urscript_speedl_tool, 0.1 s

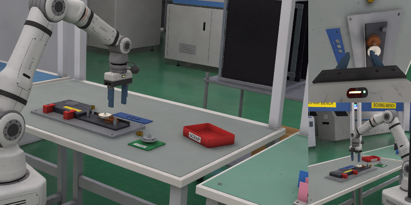R -116 507 1902, 0 100 0, -62 0 -78, 62. Camera 592, 1 25 97, 100 -5 0

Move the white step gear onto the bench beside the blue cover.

speedl(in_tool([-0.030, 0.136, 0.057, 0.00, 0.00, 0.00]), a=5)
rq_move(112)
